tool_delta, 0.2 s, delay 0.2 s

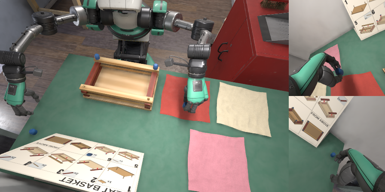R -490 616 282, -1 100 2, -25 2 -97, 45, tips 15 17 124, 24 77 126, 6 77 125, -10 40 66, -21 39 59. L 181 568 271, 1 100 -1, -7 1 100, 20, tips 15 -29 124, 23 -63 126, 7 -64 125, -10 -43 56, -22 -41 51. Base. Camera 1511, 1 88 48, 100 -1 0

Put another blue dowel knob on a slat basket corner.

R500500498500500500500t500501500i500500500m500500500r500500499l500501500 L568529499500500514485t501493498i499504498m500503499r500500500l500500500 B500500500
